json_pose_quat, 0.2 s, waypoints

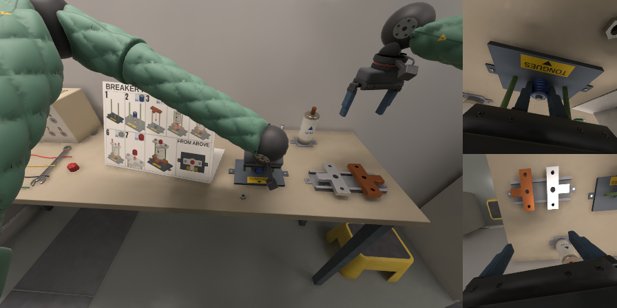R 595 -460 212, 0 0 -100, 0 100 0, 110. L 564 -147 29, 50 -8 -86, 16 99 0, 30. Camera 145 -13 453, 76 -7 -64, -9 -100 0
{"right": {"position": [0.595, -0.460, 0.212], "rotation": [0.001, 0.000, -1.000, 0.000], "gripper": 0.110}, "left": {"position": [0.564, -0.147, 0.029], "rotation": [0.260, 0.078, 0.962, -0.020], "gripper": 0.030}}

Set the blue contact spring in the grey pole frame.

{"right": {"position": [0.580, -0.468, 0.202], "rotation": [0.006, -0.057, -0.998, -0.001], "gripper": 0.070}, "left": {"position": [0.564, -0.147, 0.028], "rotation": [0.259, 0.078, 0.962, -0.019], "gripper": 0.042}}
